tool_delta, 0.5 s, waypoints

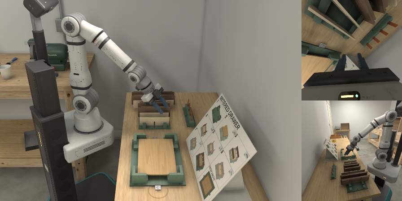R 70 743 1263, 58 81 -5, 58 -37 72, 35. Camera 1717, 0 48 88, 100 -1 0

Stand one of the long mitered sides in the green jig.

R646628494505519443497
